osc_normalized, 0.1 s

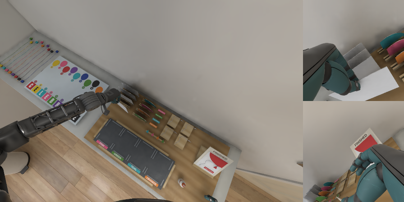R -27 -256 147, 65 75 -13, 76 -66 1, 58, tips 15 10 124, 24 83 126, 6 83 125, -10 40 66. L 485 226 156, 0 1 -100, -85 52 1, 0, tips 15 -40 125, 17 -52 126, 6 -44 67, -10 -41 59. Base. Head 3 69. Camera 216 2 873, 36 2 -93, 4 -100 0

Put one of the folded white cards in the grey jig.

[0.000, 0.000, 0.000, 0.000, 0.000, 0.000, -0.20, 0.000, 0.000, 0.000, 0.000, 0.000, 0.000, 0.000, 0.000, 0.000, 0.000, 0.000, 0.000, -0.129, -0.073, 0.007, 0.049, 0.014, -0.101, 1.00, 0.000, 0.000, 0.000, 0.000, 0.000, 0.000, 0.000, 0.000, 0.000, 0.000, 0.000, 0.000, 0.000, 0.000, 0.000, 0.000, 0.000]
